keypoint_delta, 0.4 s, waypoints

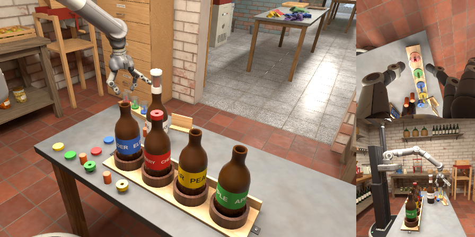R -247 518 1123, 5 100 3, 83 -6 56, 52, tips 0 -39 176, 30 124 157, 0 36 178, -30 125 157. Camera 612, 2 52 85, 100 -3 0

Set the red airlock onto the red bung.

R501527501528497520471501481t500516498i500499501m500480497r500499501
